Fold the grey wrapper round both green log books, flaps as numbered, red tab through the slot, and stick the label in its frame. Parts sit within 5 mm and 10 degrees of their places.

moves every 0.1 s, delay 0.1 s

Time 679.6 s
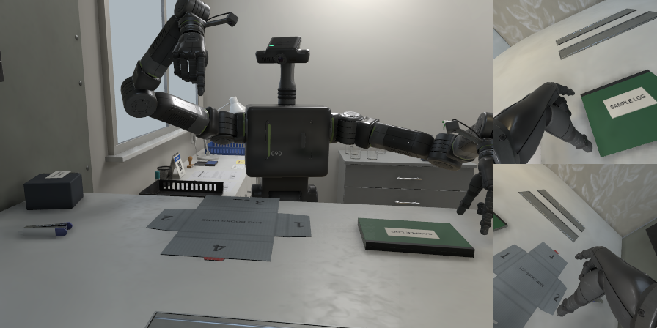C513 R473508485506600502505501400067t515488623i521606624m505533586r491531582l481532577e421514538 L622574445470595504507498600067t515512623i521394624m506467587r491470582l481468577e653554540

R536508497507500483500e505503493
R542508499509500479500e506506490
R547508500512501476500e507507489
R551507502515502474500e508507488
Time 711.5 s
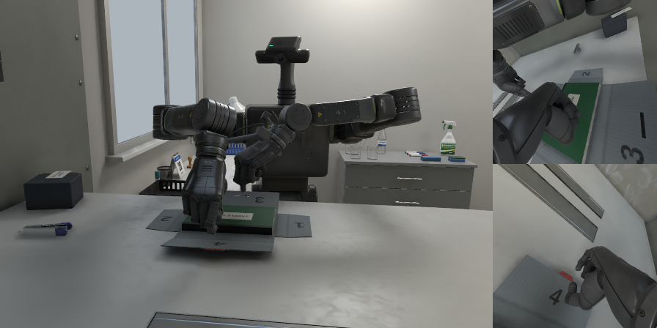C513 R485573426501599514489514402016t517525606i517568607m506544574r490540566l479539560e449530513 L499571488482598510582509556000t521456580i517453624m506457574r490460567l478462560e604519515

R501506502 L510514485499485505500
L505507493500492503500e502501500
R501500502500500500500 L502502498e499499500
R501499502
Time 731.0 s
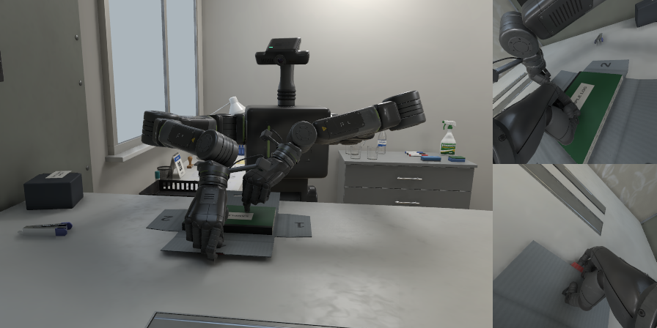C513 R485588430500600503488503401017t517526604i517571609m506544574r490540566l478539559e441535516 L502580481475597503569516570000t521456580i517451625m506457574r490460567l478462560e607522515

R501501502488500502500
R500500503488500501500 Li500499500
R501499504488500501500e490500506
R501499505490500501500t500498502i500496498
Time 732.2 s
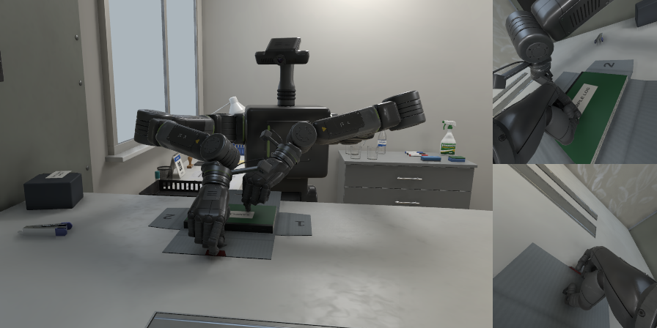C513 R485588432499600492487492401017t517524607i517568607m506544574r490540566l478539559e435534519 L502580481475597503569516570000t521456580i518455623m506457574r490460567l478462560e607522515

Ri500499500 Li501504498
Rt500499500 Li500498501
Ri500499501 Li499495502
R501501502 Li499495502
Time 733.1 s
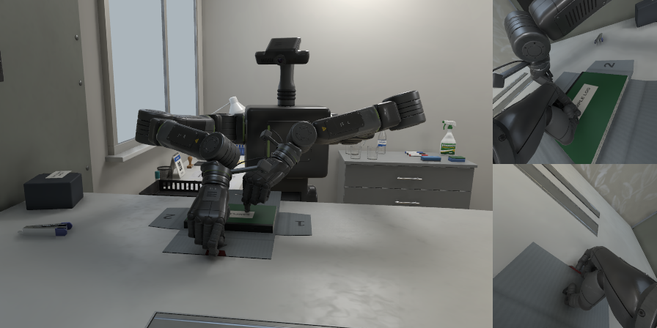C513 R485588433499600495488494401018t517524607i517569608m506544574r490540566l478539559e436534519 L502580481475597503569516570000t521456580i517451625m506457574r490460567l478462560e607522515

L501503500
R501500502498500500500 L501505500
R501499502496501501500 L501508499
R500498504494501501500i500499499 L501509499
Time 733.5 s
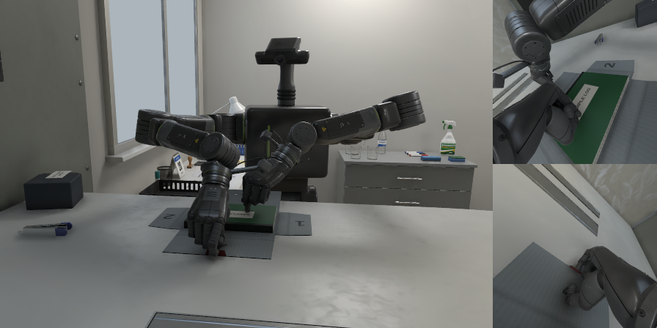C513 R485588433499600494488494401017t517524607i517569608m506544574r490540566l478539559e436534519 L502580480474597503569516570000t521456580i517454624m506457574r490460567l478462560e606522515

R501498505494501501500
R501498505497500500500
R501500505501500500500i500497499
R501500505504500500500 Li499495502
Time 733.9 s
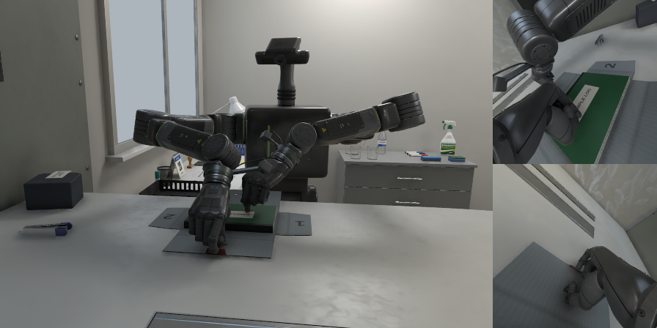C513 R485588434498599487487487402017t517525606i517571608m506544574r490540566l478539559e434535520 L501580480474596503569517570000t521456580i518456623m506457574r490460567l478462560e606523515

R501501505506500499500i501495498 Li499494502
R501501504508500499500i501494498 Li499493502
R501501504508500499500e506494497 Li499492503
R501501502506500499500e506494497 Li499493502
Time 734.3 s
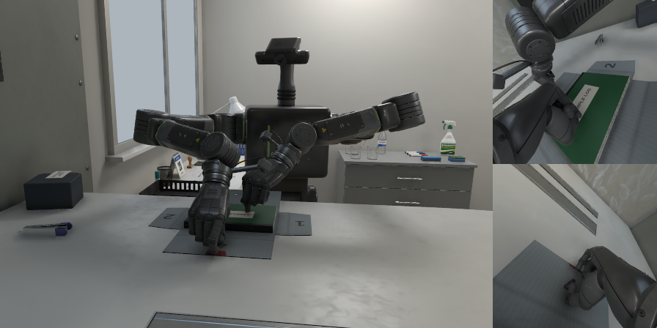C513 R485588435499600494487494401017t517525607i517569607m506544574r490540566l478539559e434534520 L501581480474596503569517570000t521456580i518456623m506457574r490460567l478462560e606523515

Li499493502
R501499500501500500500 Li498492502
Ri500501501
Li498491503
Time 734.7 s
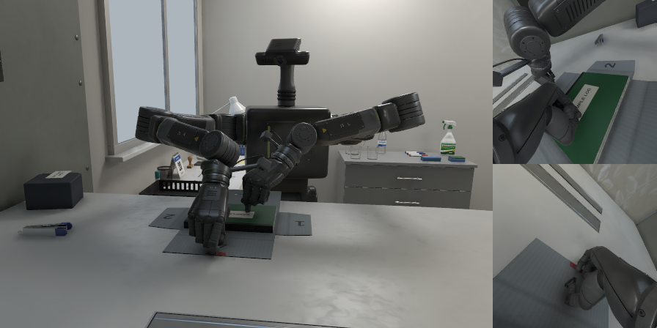C513 R485588436500600499487499401016t517525607i518566606m506544574r490540566l478539559e436533519 L501581480474596503569517570000t521457580i518456623m506457574r490460567l478462560e606523515

Ri499502501
Li498490503
Ri499502501 Li498488503
Ri499502501
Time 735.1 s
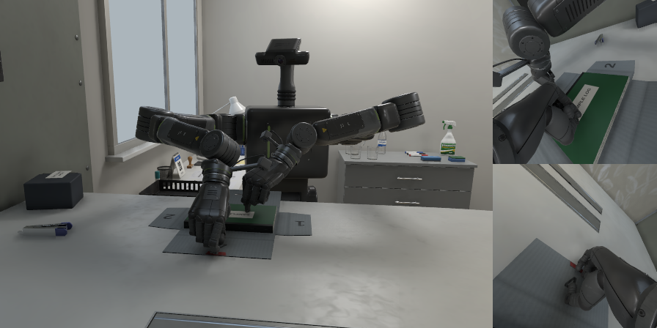C513 R486588436500600499487499401016t517525607i517567607m506544574r490540566l478539559e436533519 L501580480474596503569517570000t521456580i518455624m506457574r490460567l478462560e606523515

R500499500i499503501 Li498488503
R500495500 L501508500
R500488499 L501507500i498488503
R500479499498500500500i499502501 L501506500
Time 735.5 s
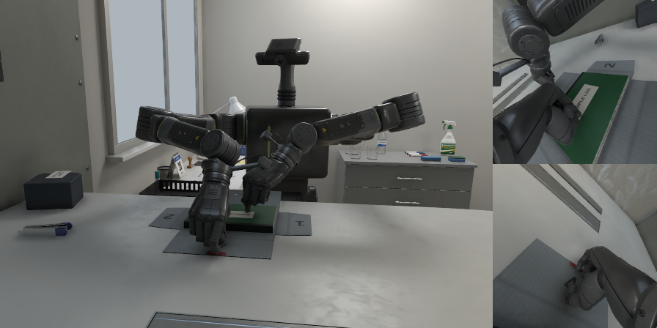C513 R486588436500600499487499401017t517525607i517569607m506544574r490540566l478539559e436532519 L502580480474596503569517570000t521456580i518454624m506457574r490460567l478462560e606523515

R499471501496500501500 L501505500i498487503
R495464506494500501500i500499500 L501504501
R490460514495500500500 L501503501
R481460524499500498500 L501502501i497486504
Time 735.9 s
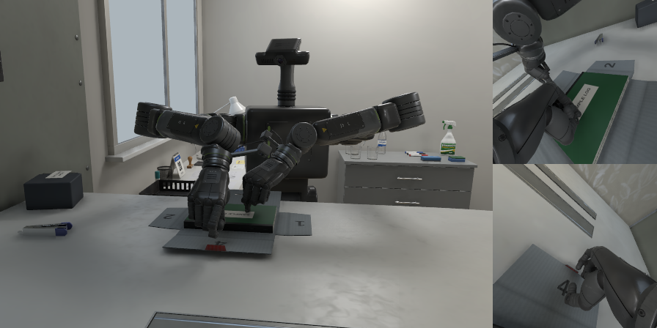C513 R485578436499600495487495401018t517525607i517570608m506544574r490540566l478539559e434529521 L502580480474597503569516570000t521456580i517454624m506457574r490460567l478462560e606523515

R475464531504500498500 L501502502
R474470531506500498500 L501502502
R481477525505500498500 Li498489502
R490487514e490495511 Li499493502
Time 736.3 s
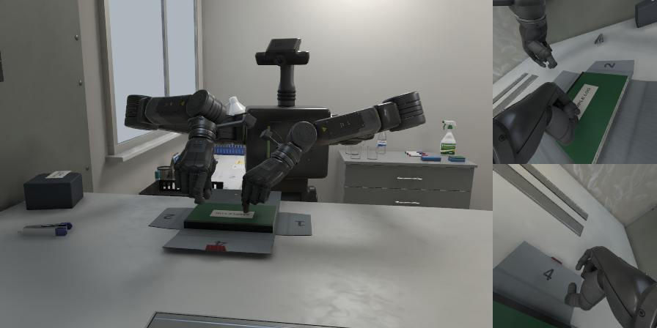C513 R476564446501600497486497401017t517525607i517569608m506544574r490540566l478539559e425525530 L502580481474597503569516570000t521456580i516446626m506457574r490460567l478462560e607522515

Re497495504 Li499495501
Li499497501
Li499500500
R501499501 Li500499500
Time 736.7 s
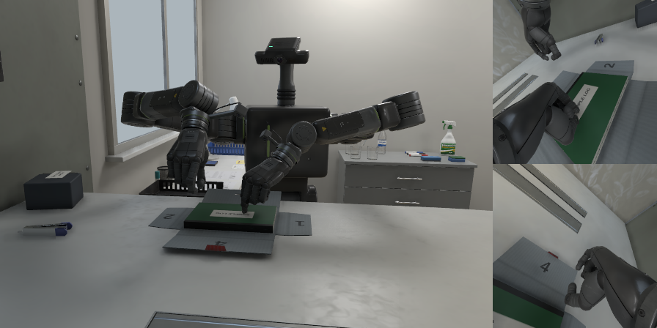C513 R474561450503600499487499401017t517525607i517569608m506544574r490540566l478539559e422523532 L502580481474597503569516570000t521456580i516443627m506457574r490460567l478462560e607522515

Li499500500
Rt501501500i500501500 Li500501500
Rt518510503i499513506m499500510r500500502 Li500503499
Rt539528498i500541507m498517538r499503523l501498508 Li500501500
Rt546546486i503560495m497565549r495535551l495512535 Li500502499
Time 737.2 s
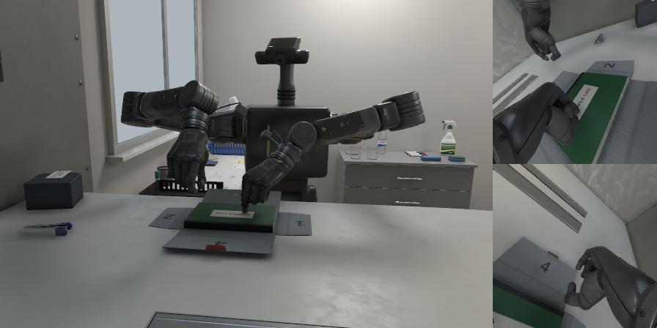C513 R474561450503600499486500401017t522527608i516573610m506543577r490540566l478539559e422523532 L502580481474597503569516570000t521456580i516444627m506457574r490460567l478462560e607522515

Rt530556472i510554484m499597521r493588539l485551542 Li500504499
Rt500554467i508528486m500588486r494595508l479576519 Li501505499
Rt490534477i507513490r497562483l484565493 Li501506498
Ri502502498m501510493r500521486l494526489
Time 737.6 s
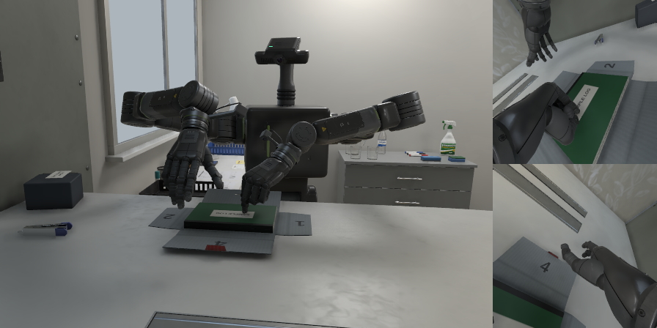C513 R474561450503600499486500401035t570588583i524638602m504637616r483619616l464586605e422523532 L501580480474597503569516570000t521456580i516445627m506457574r490460567l478462560e607522515

Rt497498503i497485513m500487510r500505495l500507494
Rt496483512i491455527m499443521r501476513l502489506 Li501507498
Rt487469514i491426524m500407493r504424510l509453510 L502502502i501507498
Rt475459506i497426510m502416460r507406473l517428486 Li501507498
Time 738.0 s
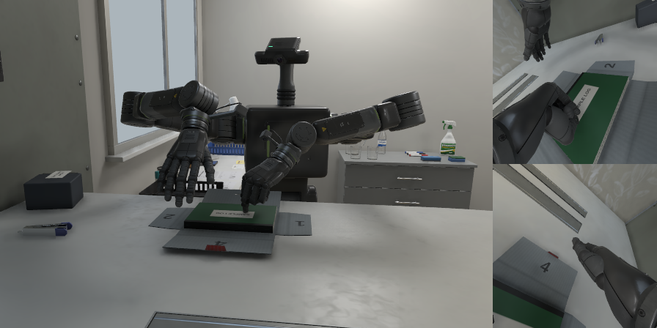C513 R474561450502600499486499401013t558597580i521623615m504627621r483634607l459613594e422523532 L501580480474597503569516570000t521456580i517448626m506457574r490460567l478462560e607522515

Rt471460496i500452499m503456455r506435448l515443463 Li501506498
Rt479473494l513476460 Li501507497
Rt488487496i500493498m500498493l504496480 Li501507497
Rt494497497m501500494r500500496l501499493 Li501506497
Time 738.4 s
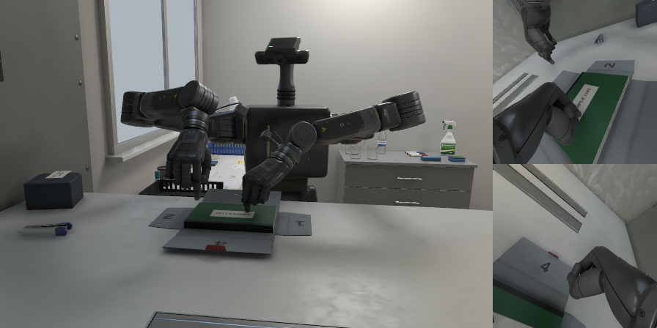C513 R474561450502600499486499401000t529550584i517551625m506544580r490540570l477539567e422523532 L502580480474597503569516570000t521456580i518455623m506457574r490460567l478462560e607522515

R500499503t498498499
R498500508t498498499m500500497 L502499502
R495501518501500500500t498498499 L502496504
R490503533 L502492506500501500500i500501500
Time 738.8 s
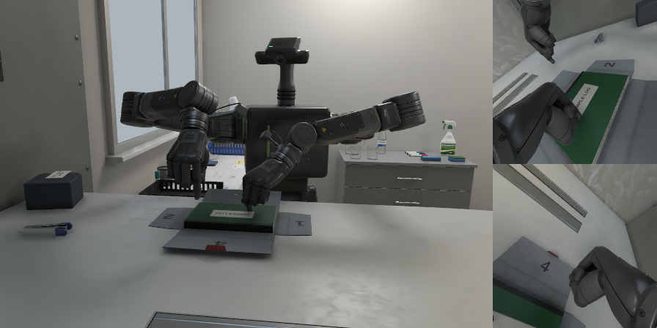C513 R473562450502600499486500401000t523545582i517549625m506544575r490540566l478538560e422523533 L502581480475597503569516570000t521456580i519460621m506457574r490460567l478462560e607522515

R485506547502499500500t499500499 L502489507i499498502
R482507555502499500500 L503488507i499495503
R480508555503500499500 L505488507500500499500
R478509549503500499500 L508489505500499498500i500497501
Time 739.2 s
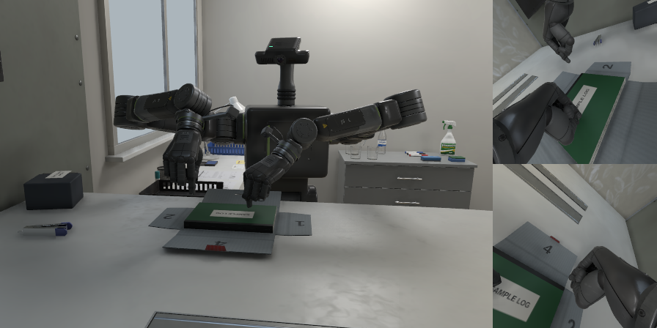C513 R468564466503600501487501401000t521544580i517548625m506543575r490540566l478538560e412527544 L502578483475597504570515570000t521456580i518456623m506457574r490460567l478462560e608521516

R477511540 L515491501501495497500i499497501
R477510528 L530495495502487495500i499497501e511484509
R478510517e488510527 L543498489503479493500e514482511
R477510510 L552500485504474491500e515481512
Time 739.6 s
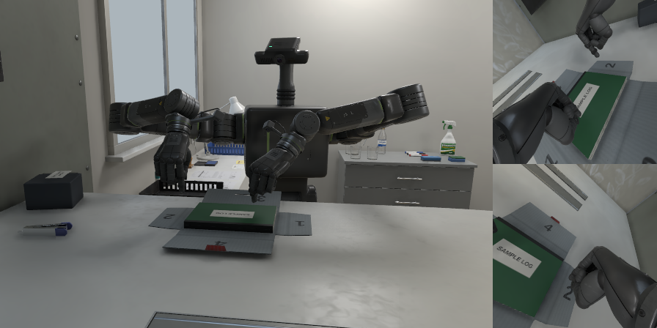C513 R458568482504600503487503401000t521544580i517548625m506543574r490540566l478538560e403533558 L508575483479598503565512575000t521456580i517453624m506457574r490460567l478462560e611517518

R475511507501500500500 L553501484504473490500e512483511
R473512506 L553502483504473490500e509485510
R473514505 L550504484504474490500e506489508
R477517504 L543509486503478491500e504494504
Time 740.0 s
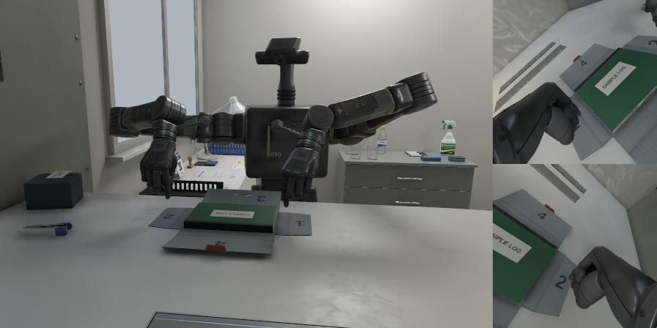C513 R449573484504600504487505401000t521544580i517548625m506543574r490540566l478538560e400537567 L528576477489599503536501593000t521456580i517452624m506457574r490460567l478462560e616510522

R483521503 L534515490503484493500e500500500
R491524502 L520521495501491496500
R497523502 L509522498
R500516501 L503517501
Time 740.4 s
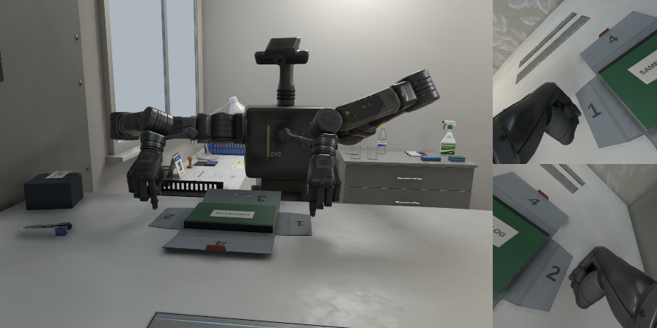C513 R441581485504600504487505401000t521544580i517548625m506543574r490540566l478538560e398540573 L542581472497600505514495599000t521456580i517452624m506457574r490460567l478462560e618509523

R501508501 L501508501
hold
L501502501i500501500
Ri500502501
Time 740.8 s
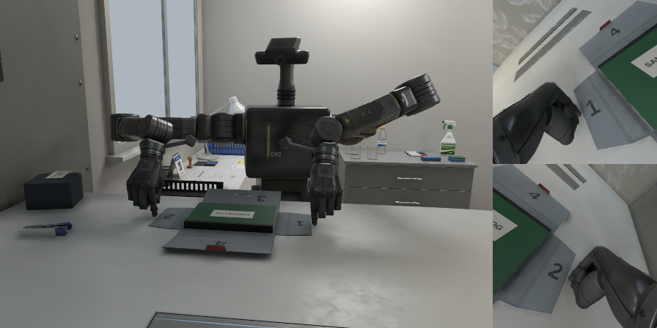C513 R441585485504600504487504401000t521544580i517547624m506543574r490540566l478538560e398541573 L542585472498600505513496599000t521456580i517452624m506457574r490460567l478462560e618512522

Li500499500
Li500499500
R502502502 L500501502
R504502502i499503501 L498501502
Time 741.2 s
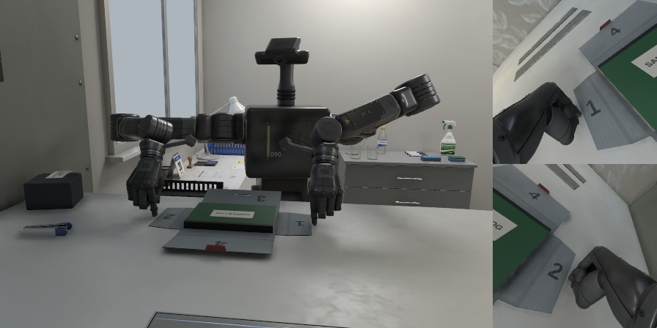C513 R441585485504600503487504401000t521544580i518547624m506543574r490540566l478538560e398541574 L542585472498600505513496599000t521456580i518454624m506457574r490460567l478462560e618512522

R506502501 L497500502
R508502501 L496500502
R508501501 L496499502
R507500501i499503501 L496498501i499497501
